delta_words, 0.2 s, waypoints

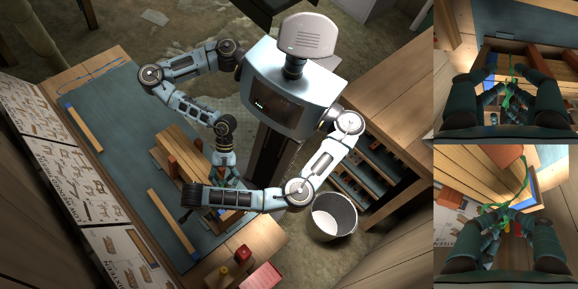R 81 1180 510, 0 78 -62, 100 -1 0, 0, tips 19 -7 131, 19 8 128, -19 35 131, -19 -18 131. L 22 1202 434, 20 96 20, -72 0 69, 26, tips 19 21 131, 19 -21 131, -19 -8 128, -19 9 128. Base. Camera 1414, 4 87 50, 100 -5 0

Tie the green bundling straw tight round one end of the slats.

R right 8 down 1 away 7 tipaway 8 cw 11t501518489i500492498m500499500r500500500 L left 8 down 1 away 1 tipnear 3 cw 1 tipleft 3 close 1t500500500i500500500m500513493r500487493
